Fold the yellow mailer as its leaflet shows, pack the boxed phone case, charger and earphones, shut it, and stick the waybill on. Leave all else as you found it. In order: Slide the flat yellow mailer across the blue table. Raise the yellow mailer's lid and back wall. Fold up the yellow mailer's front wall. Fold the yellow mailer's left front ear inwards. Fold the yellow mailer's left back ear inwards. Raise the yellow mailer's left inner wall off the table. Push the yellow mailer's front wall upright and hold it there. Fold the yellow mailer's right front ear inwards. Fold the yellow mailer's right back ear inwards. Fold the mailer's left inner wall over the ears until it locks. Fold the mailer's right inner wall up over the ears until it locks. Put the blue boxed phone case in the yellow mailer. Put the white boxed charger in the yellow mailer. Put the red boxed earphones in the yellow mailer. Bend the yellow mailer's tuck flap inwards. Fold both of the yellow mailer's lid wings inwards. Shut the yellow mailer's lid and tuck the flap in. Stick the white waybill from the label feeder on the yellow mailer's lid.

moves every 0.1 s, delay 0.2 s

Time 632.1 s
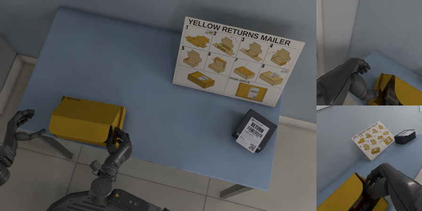C571 R468800323466541584593501538003t515537624i522556626m504554625r487555621l473550610e529788236 L399796331568553551557505418065t515493624i521412625m504414625r488414622l473414609e305786271

L501479509496510513500l499498500
L504479509496510514500e504480526
L507479508496511514500
L508480507496511514500
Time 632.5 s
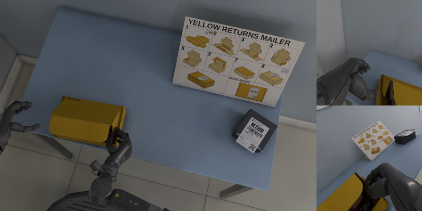C571 R468800323466541584593501538003t515537624i522556626m504554625r487555621l473550610e529788236 L398787335562570536541510409064t515493624i521413626m504414625r488413622l473412609e303776281

L511481506496510513500
L513482505496510513500
L515483504496511514500
L518484503496511514500
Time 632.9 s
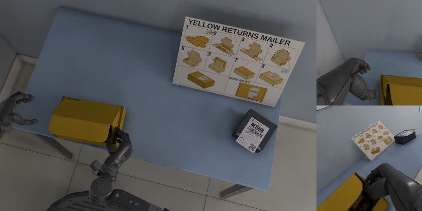C571 R468800323466541584593501538002t516537624i522556626m504554625r487555621l473550610e529788236 L401779337551583522524512404064t515493624i521413626m504414625r488413622l472411609e309770293

L528489498496511514500
Rt502512496m500495498 L539494493496511514500
L545499490496511514500e554489532
L546501490496511514500e552480528
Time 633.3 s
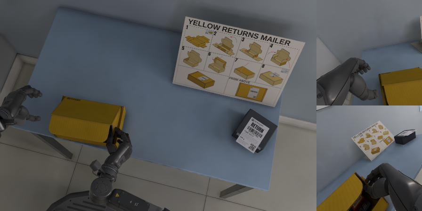C571 R468800323466541584593501538002t516537624i522556626m504554625r487555621l473550610e529788236 L408773338535593510505509401064t515493624i521413626m504414625r488413622l472411609e322765305

L546503490496511514500e547468525
L545505490496511514500e544459521
L543509490495511514500e546465515
L540511490496511513500e546480508
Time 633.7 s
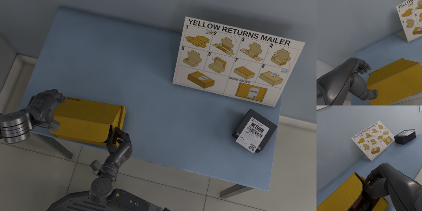C571 R468800323466541584593501538002t516537624i522556626m503553625r487555621l473550610e529788236 L427774333515599500488502401064t515493624i521413626m504414625r488413622l472411609e344757318

Rt501513496 L524507493498507508500
L508502497
hold
hold
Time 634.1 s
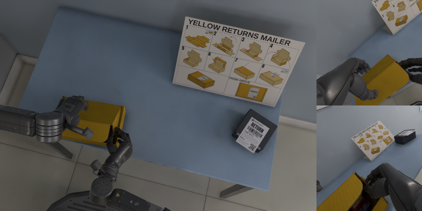C571 R469800323465541584593501538002t516537624i521555626m503553625r487555621l473550610e529788236 L442778329496600494474493404064t515493624i521413626m504414625r488413622l472411609e361747322

hold
R500500499t500509497i499494498m501496498 L498509498502498499500
R501500499t500503499i500498499m500499499 L496519495504495499500
R501499500t500499500i500501500m500501500r500501500l500501500 L495524494505493499500
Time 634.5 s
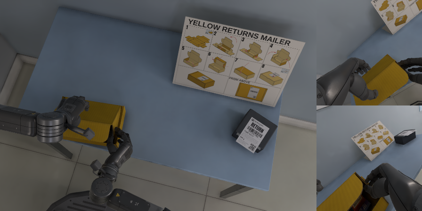C571 R469800323466541584593501538002t516537624i521555626m503553625r487555621l473550610e529788236 L442778329496600494474493404064t515493624i521413626m504414625r488413622l472411609e362747322

Rt500499500i500502500m500502500r500502500l500502500 L495523494505493499500
Rt500498500i500502500m500503500r500503500l500503500 L497515496504496499500
R499499498t500498500i500503500m500503500r500503500l500503500
R498499494t500494500i500506500m500507500r500506500l499507500
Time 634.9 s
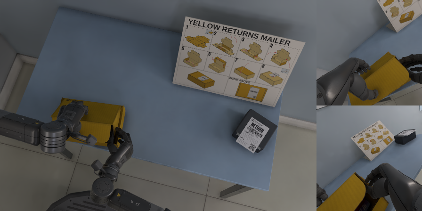C571 R469800323465542584593501538005t516536624i521557626m504554625r487556621l473551610e529788236 L441787327498600500483500402064t515493624i521413626m504414625r488413622l472411609e361752321

R498499487t500489500i500511500m500513500r500510500l498516500e503498496 Lt500501500
R498500478t500485500i500514500m500513500r500510501l500521500e505498490
R502501473t500482500i500517500m500515500r500513501l501518500e508497483
R520499477t500481500i500517499m500516500r500516501l501521499e518488470
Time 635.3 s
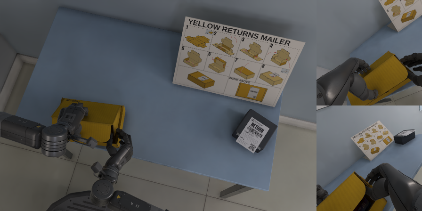C571 R469800321465542584592501538017t515530624i521563626m504561625r487562621l472559610e530788235 L441789327498600502483502401064t515493624i521413626m504414625r488413622l472411609e361753320

R537495487500499499500t500481500i500518499m500518500r500521500l500519498e527474463 Lt501500500
R533495500497494496500t500488500m500516500r500517500l500515498
R518497512494488493500
R509499519492485492500t500499500
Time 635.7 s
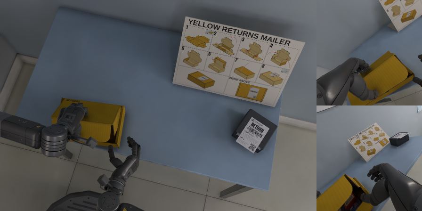C571 R477800312465542584592501538059t515508624i522584625m504581625r487581622l472586609e537782223 L441789327498600502483502401065t515493624i521413626m504414625r488413622l472411609e361753320

R507499520491485491500
R507498519492485491500 Li501501499
R507498518492485491500
R508498518492485491500 Lt500499500i500501500
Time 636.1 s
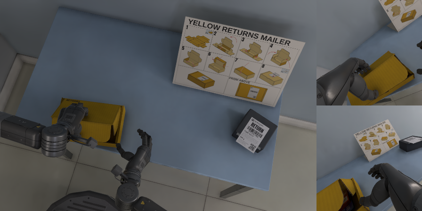C571 R482800318455555571583496556073t515503624i522591625m504591625r487591622l473593608e544770222 L441789327498600502483502401065t515494624i521413626m504414625r488413622l472411609e361753320

R508498518492485491500
R507498518492486491500
R506498518492486491500
R506498519492485491500 Lt500499500
